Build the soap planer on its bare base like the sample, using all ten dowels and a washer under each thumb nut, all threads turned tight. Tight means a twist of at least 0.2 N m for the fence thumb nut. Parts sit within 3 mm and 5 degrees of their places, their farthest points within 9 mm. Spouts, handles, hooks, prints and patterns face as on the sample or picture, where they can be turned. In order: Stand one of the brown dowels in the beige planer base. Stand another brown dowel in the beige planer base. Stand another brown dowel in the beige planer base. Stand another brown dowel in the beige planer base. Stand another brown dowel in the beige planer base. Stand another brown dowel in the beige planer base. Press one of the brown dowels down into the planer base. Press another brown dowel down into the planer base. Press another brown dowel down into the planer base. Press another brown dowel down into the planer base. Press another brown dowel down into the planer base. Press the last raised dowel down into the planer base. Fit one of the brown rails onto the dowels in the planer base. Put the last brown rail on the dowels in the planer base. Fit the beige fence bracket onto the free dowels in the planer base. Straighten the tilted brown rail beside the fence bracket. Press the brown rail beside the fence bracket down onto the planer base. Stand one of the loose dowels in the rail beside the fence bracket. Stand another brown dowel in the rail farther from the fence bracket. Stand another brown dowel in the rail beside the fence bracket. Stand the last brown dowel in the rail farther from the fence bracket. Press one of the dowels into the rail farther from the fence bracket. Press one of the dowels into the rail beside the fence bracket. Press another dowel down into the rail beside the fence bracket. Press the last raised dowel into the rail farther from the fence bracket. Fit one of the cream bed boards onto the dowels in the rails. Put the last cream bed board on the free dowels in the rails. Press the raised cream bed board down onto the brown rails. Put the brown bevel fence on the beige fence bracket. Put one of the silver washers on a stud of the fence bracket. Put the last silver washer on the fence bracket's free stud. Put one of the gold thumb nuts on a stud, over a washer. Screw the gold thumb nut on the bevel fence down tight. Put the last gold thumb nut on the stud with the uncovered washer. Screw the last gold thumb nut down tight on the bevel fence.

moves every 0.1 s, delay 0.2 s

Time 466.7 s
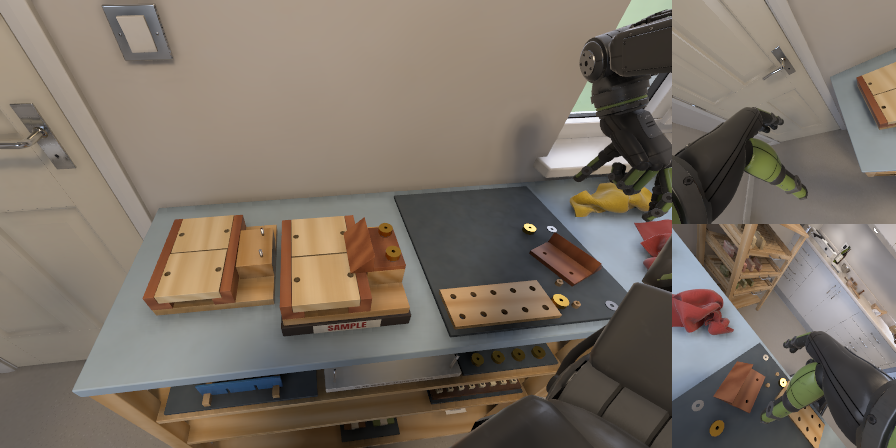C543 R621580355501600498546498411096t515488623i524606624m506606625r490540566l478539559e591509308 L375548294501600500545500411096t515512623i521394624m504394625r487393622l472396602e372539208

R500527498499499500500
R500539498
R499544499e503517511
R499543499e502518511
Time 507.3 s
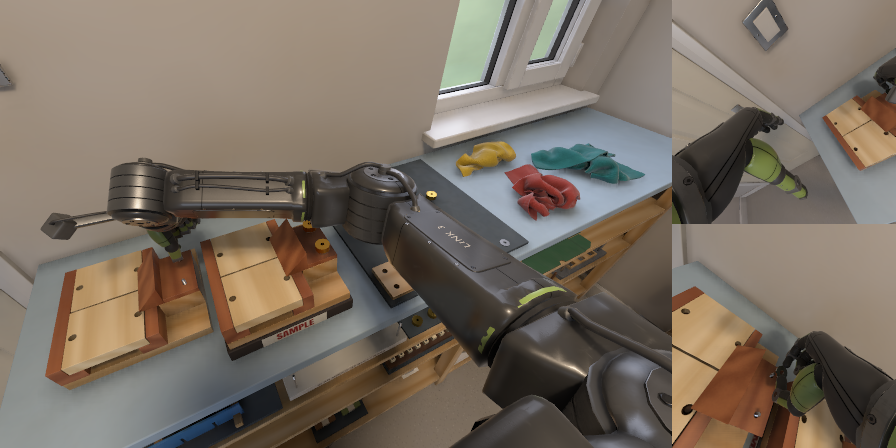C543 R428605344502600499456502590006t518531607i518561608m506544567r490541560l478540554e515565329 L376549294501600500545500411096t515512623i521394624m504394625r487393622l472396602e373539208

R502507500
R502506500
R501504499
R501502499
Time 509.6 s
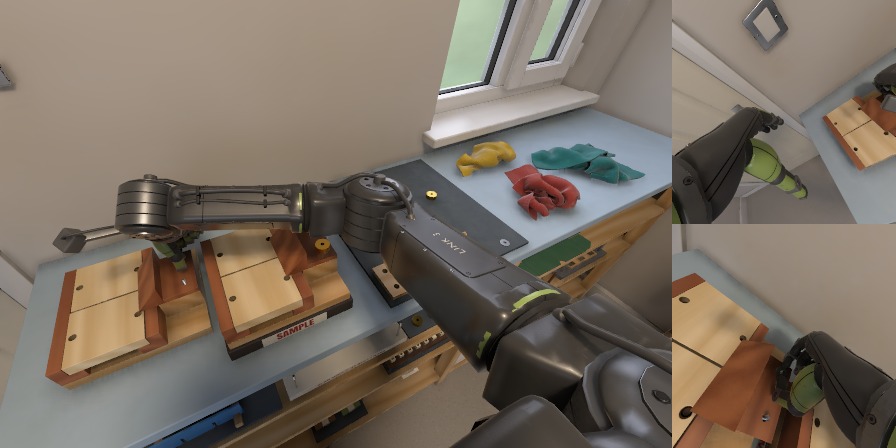C543 R427612345503600499456502590006t518531607i518561608m506544567r490541560l478540554e515568329 L376549294501600500545500411096t515512623i521394624m504394625r487393622l472396602e373539208

Rt500495501i500505500
Rt500494501i499508500m500500502r500500502l500500501
Rt499496499m500499504r500499503l501499502
Rm500499505r500499504l501498503
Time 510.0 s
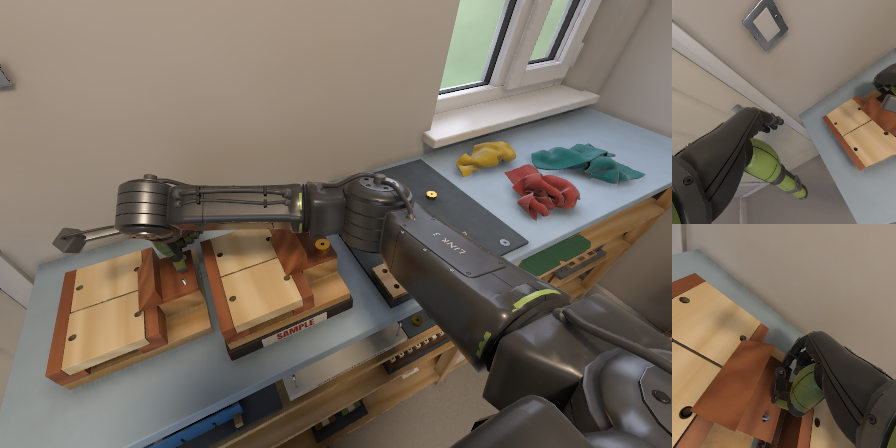C543 R427612345503600499456502590013t518526608i518565608m506544568r490541560l478540555e515568329 L376549294501600500545500411096t515512623i521394624m504394625r487393622l472396602e373539208

Rm500500504r500499503l501499503
Rt500501500m500500503r500500502
Rr500500502
Rl500500501
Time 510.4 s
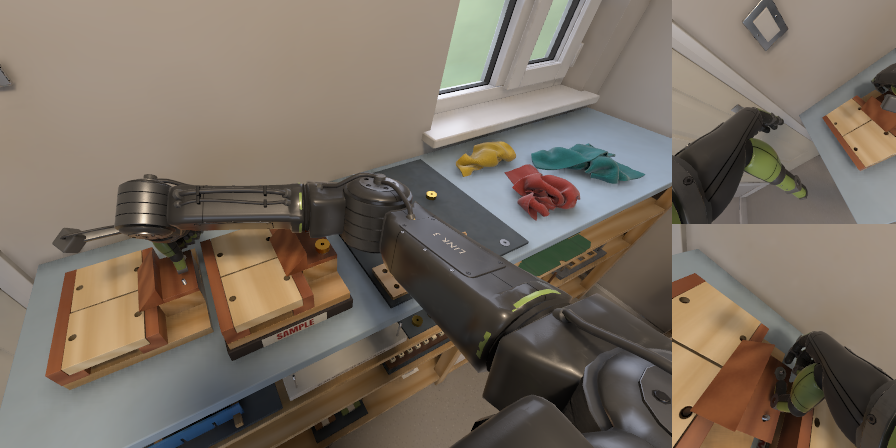C543 R427612345503600499456502590016t517525607i517569608m506543574r490540565l479539558e515568329 L376549294501600500545500411096t515512623i521394624m504394625r487393622l472396602e373539208

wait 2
R503490500t500498500i500501500
R507481500500499500500
R517475502500496500500e516488509
R529475503500494500500e527488513
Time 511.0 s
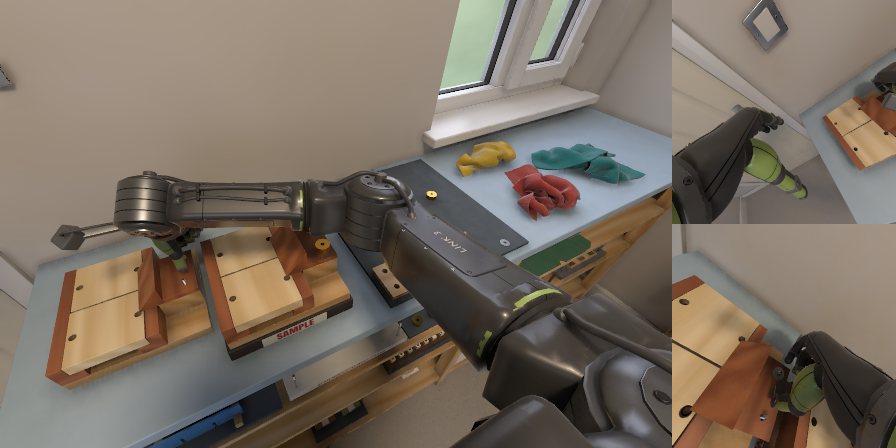C543 R428608345502600499455502589017t517524607i517569608m506543574r490540566l479539559e516566330 L376549294501600500545500411096t515512623i521394624m504394625r487393622l472396602e373539208

R540473505500492501500e539489515
R548474506499490500500e548491514
R552476507499490500500e553492511
R552478507500490500500
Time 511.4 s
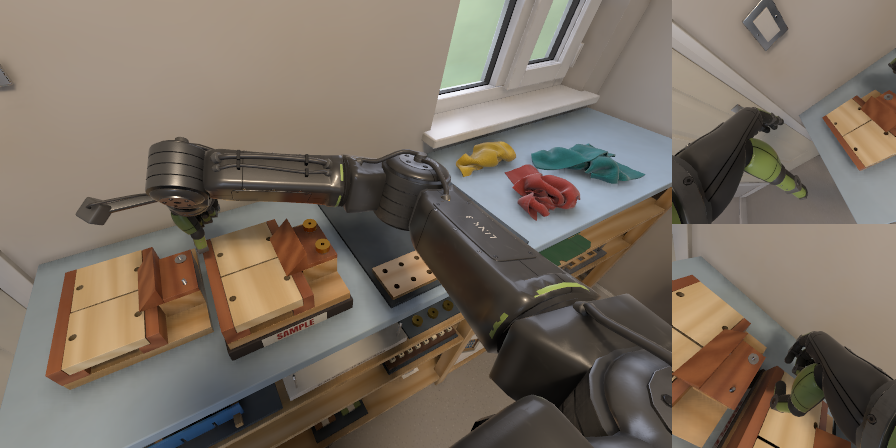C543 R444597347502600499445502584018t517524607i517569608m506543574r490540566l479539559e533562336 L376549294501600501545500411096t515512623i521394624m504394625r487393622l472396602e373539208

R553482507500489500500
R555487507500488500500
R556493507499488500500
R556498508499489500500
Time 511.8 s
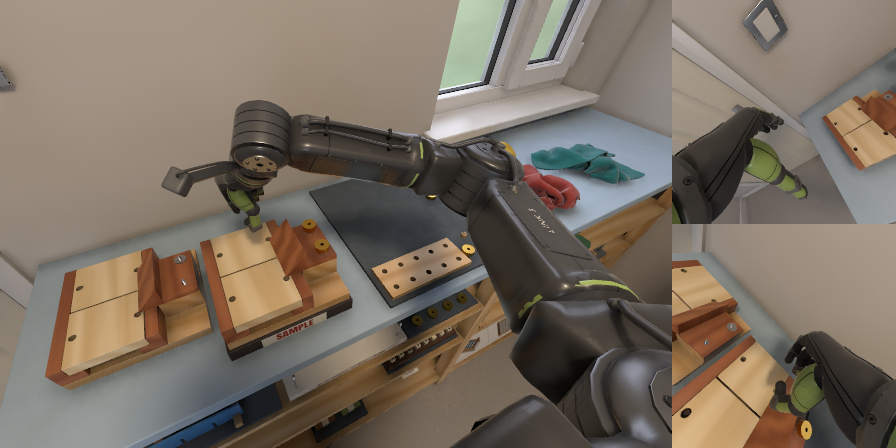C543 R466590350501600500432501574018t517524607i517569608m506543574r490540566l479539559e557560337 L376549294501600500545500411096t515512623i521394624m504394625r487393622l472396602e372539208

R556502508500489500500
R556505507500489500500
R555509507499489500500
R554512507499489500500e550496470
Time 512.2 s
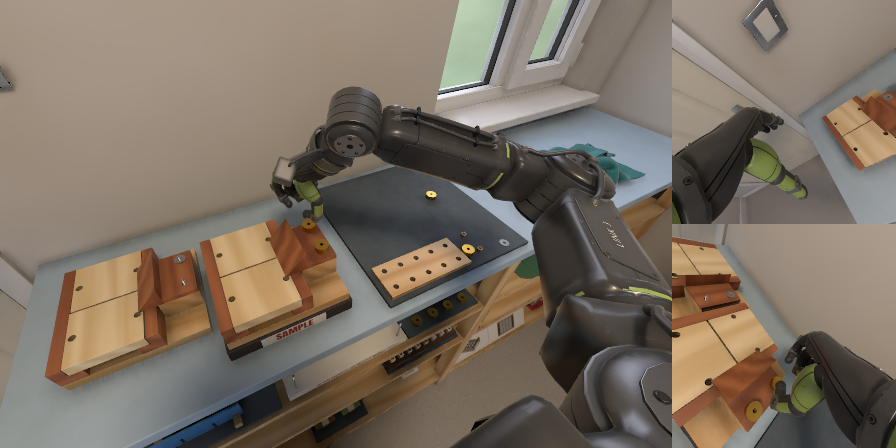C543 R490591354501600500421501561018t517524607i517569608m506543574r490540566l479539559e583562329 L376549294501600500545500411096t515512623i521394624m504394625r487393622l472396602e372539208

R554513507500489500500
R554513507500489500500
R554513508500488500500
R554514508500488500500
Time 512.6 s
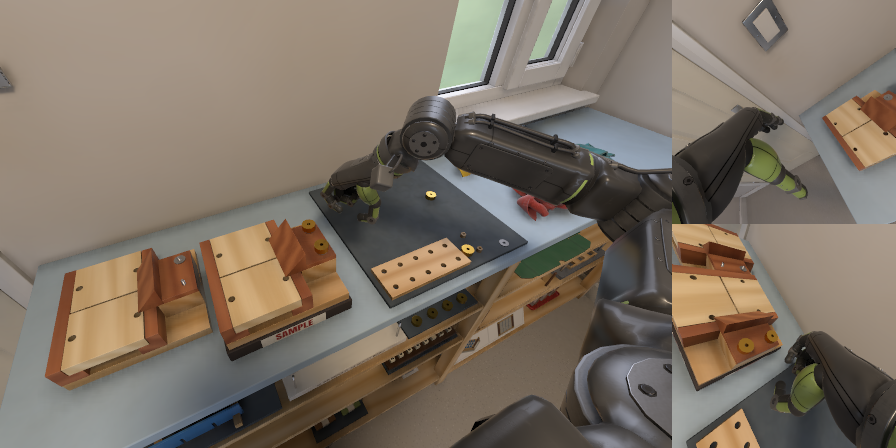C543 R513596357501600500412501547018t517524607i517569608m506543574r490540566l479539559e603560316 L376549294501600500545500411096t515512623i521394624m504394625r487393622l472396602e372539208

R553514507500489500500
R553513507500489500500
R553513507500488500500
R553513507500488500500
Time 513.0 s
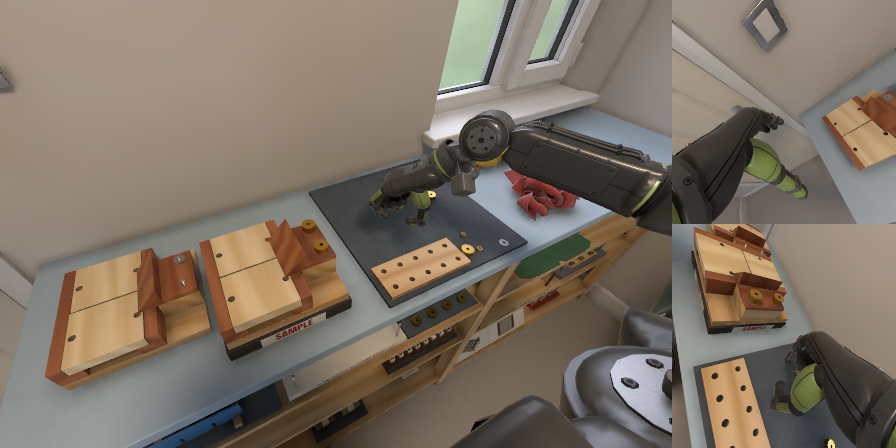C543 R539603361500600500405500530018t517524607i517569608m506543574r490540566l479539559e613555303 L376549294501600500545500411096t515512623i521394624m504394625r487393622l472396602e372539208

R554514507500489500500
R554514507501489499500
R553514507501488499500
R552513507500488500500
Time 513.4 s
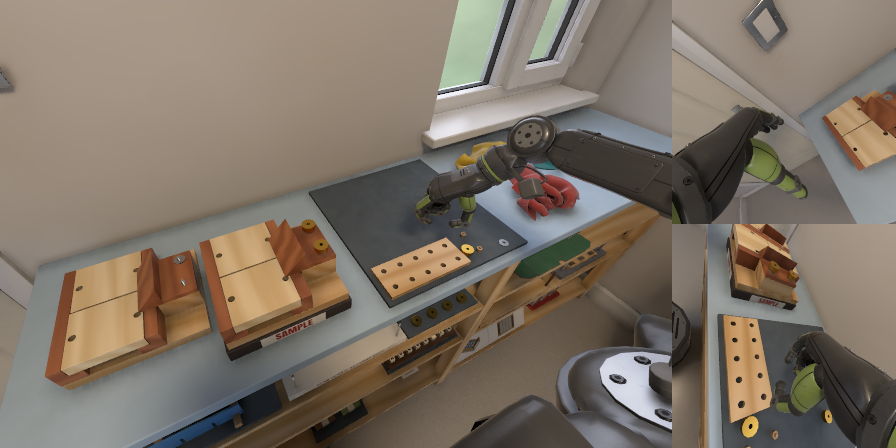C543 R559609364500600500401500516018t517524607i517569608m506543574r490540566l479539559e617552297 L376549294501600500545500411096t515512623i521394624m504394625r487393622l472396602e372539208

R552514507500488500500
R551515507500489500500
R548515506500490499500
R541514505500491499500
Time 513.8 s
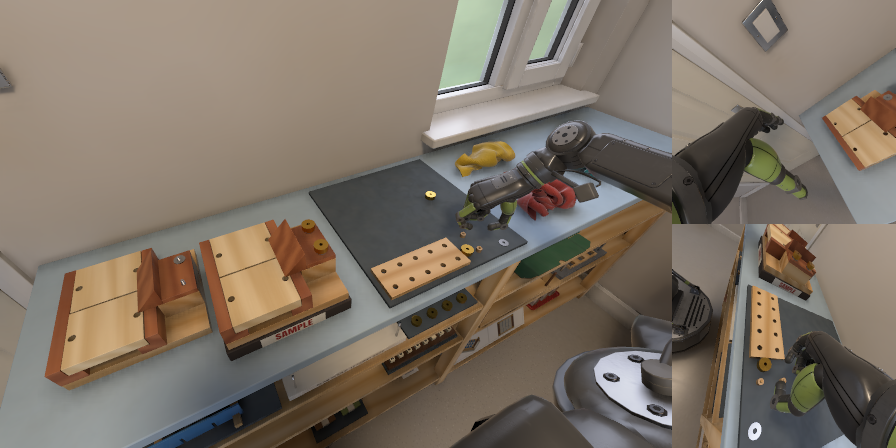C543 R582616368499600500400499499018t517524607i517569608m506543574r490540566l479539559e616554299 L376549294501600500545500411096t515512623i521394624m504394625r487393622l472396602e372539208

R530515504500493499500
R519515502500496499500
R509512501500498499500
R503507500
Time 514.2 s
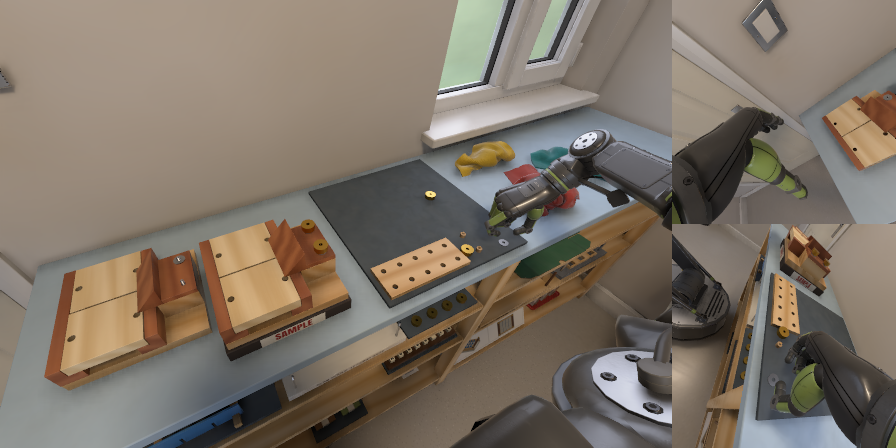C543 R596623370499600499401499489018t517524607i517569608m506543574r490540566l479539559e612559305 L375549294501600500545500411096t515512623i521394624m504394625r487393622l472396602e371539208

R500503499
hold
hold
hold
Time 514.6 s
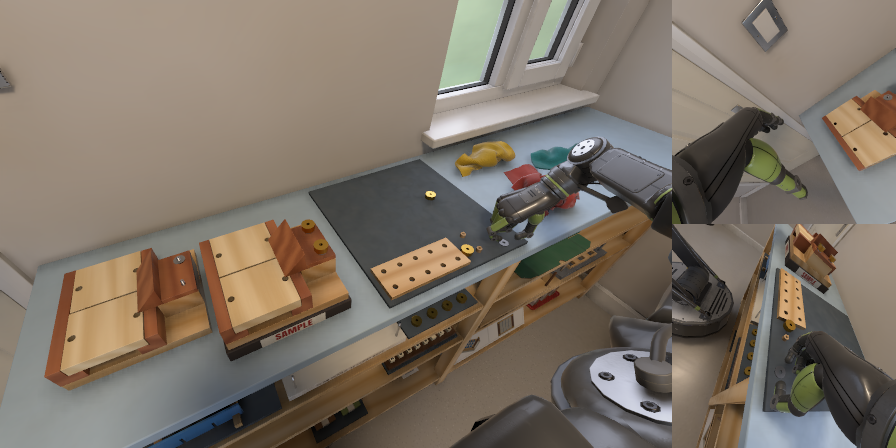C543 R597625370500600499401499488018t517524607i517569608m506543574r490540566l479539559e611560306 L376549294501600500545500411096t515512623i521394624m504394625r487393622l472396602e372539208

hold
hold
R498498499
hold
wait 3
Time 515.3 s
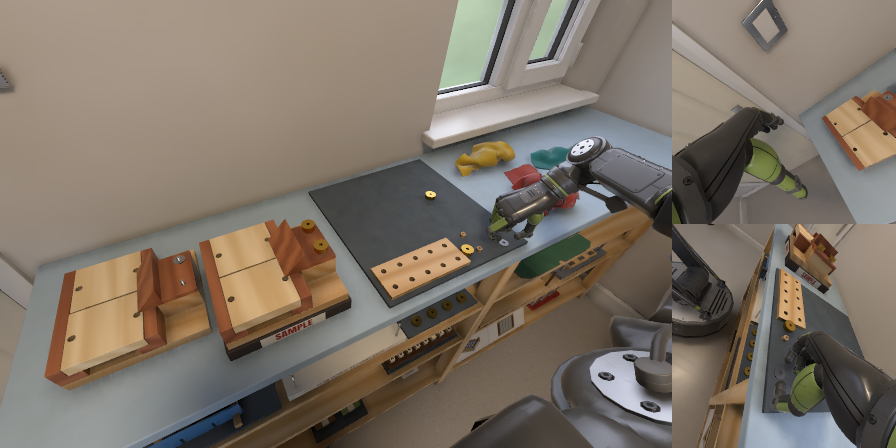C543 R597625370500600499401500488018t517524607i517569608m506543574r490540566l479539559e611560305 L376549294501600500545500411096t515512623i521394624m504394625r487393622l472396602e372539208

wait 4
R498501500
R497503501500499500500
R498505500
R499505500
R500504499
R500503499
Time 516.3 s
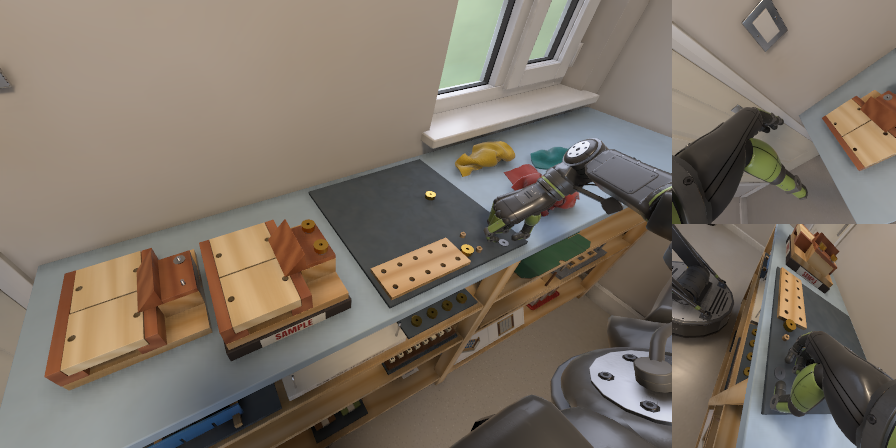C543 R596627370500600499401499488018t517524607i517569608m506543574r490540566l479539559e610561306 L376549294501600500545500411096t515512623i521394624m504394625r487393622l472396602e372539208

hold
Ri500501500
Ri499501500
hold
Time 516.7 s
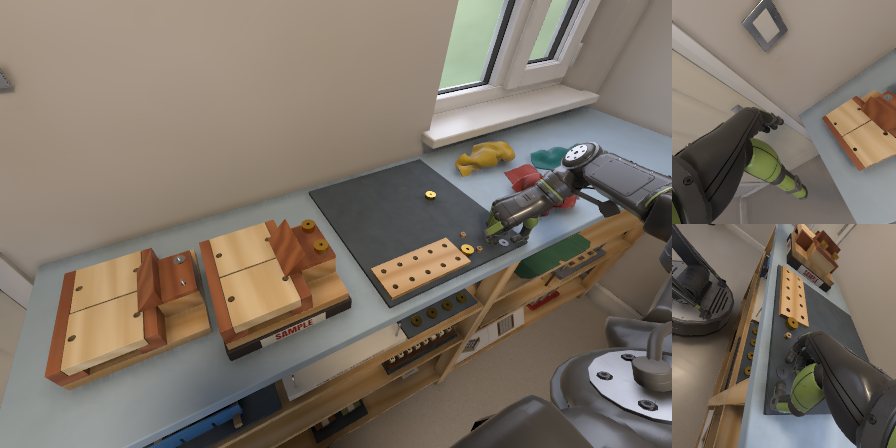C543 R596628370499600499401499487018t517524607i517569607m506543574r490540566l479539559e610562307 L376549294501600500545500411096t515512623i521394624m504394625r487393622l472396602e372539208

Rt500505500i500496501
hold
Ri501495500
Rt501502500i501495500
Rt501502500i501495500
Ri500495500
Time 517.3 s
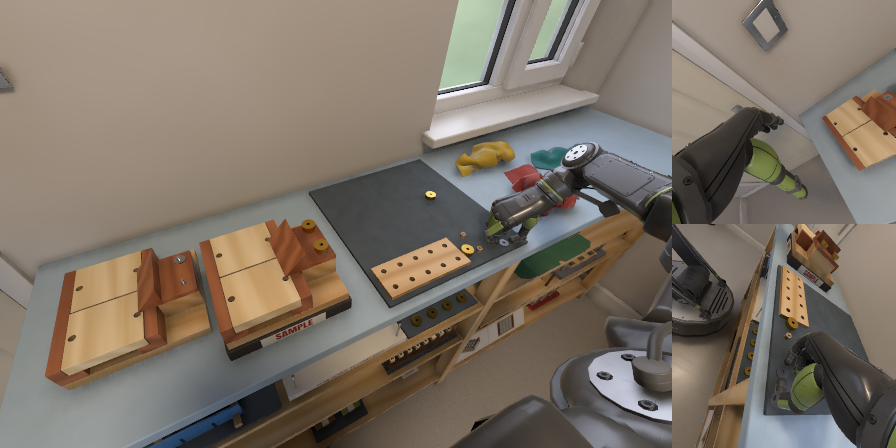C543 R596628370499600499401499487010t517529606i518563608m506543574r490540566l479539559e610562307 L376549294501600500545500411096t515512623i521394624m504394625r487393622l472396602e372539208

Rt500503500i500495500
Rt500503500i500495500
Rt500500499i500499500
Rt500502498i500497498m500500498r500500498l500501499
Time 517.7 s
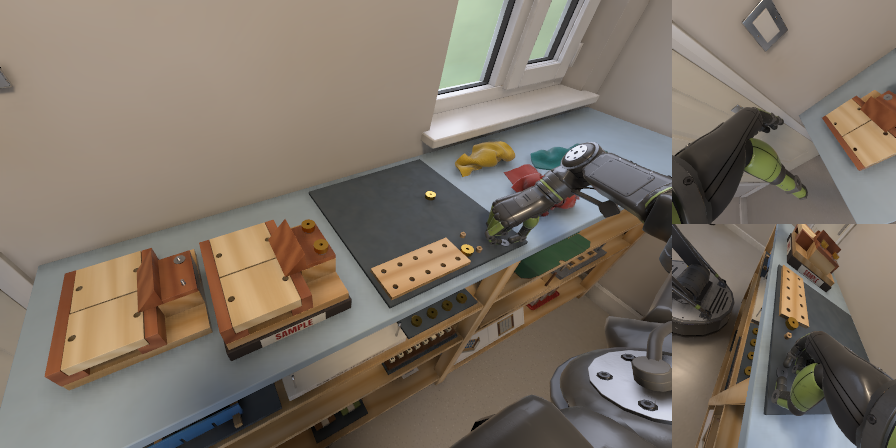C543 R596628370500600499401499487007t518530607i518560608m506543574r490540566l479539559e610562307 L376549294501600500545500411096t515512623i521394624m504394625r487393622l472396602e372539208

Rt500503498i501497498m500500497r500500497l501500497
Rt500504498i501496498m500500497l501501497
Rm500500497r500500497
Rm500500497r500500497l500500498
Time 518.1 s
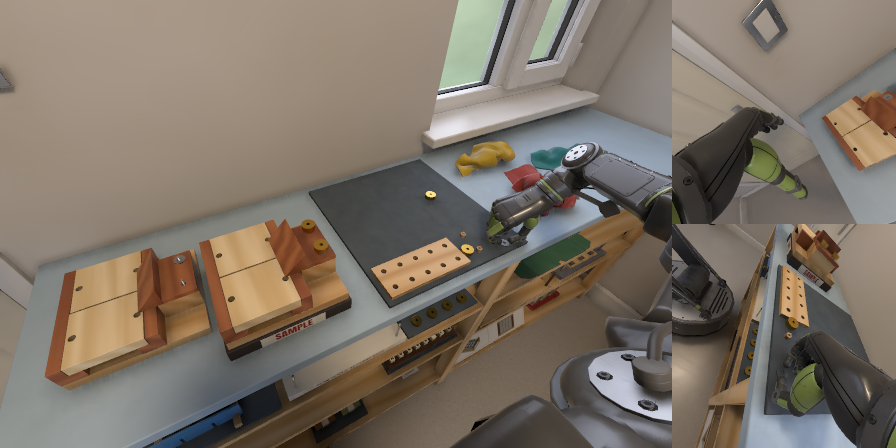C543 R596628370500600499401499488006t518531607i518561608m506543571r490540563l479539557e610562307 L376549294501600500545500411096t515512623i521394624m504394625r487393622l472396602e372539208

Rm500500497l500500498
R499499499m500500497r500500497l500500498
R499496499
R499491499m500501498r500501498l500501498
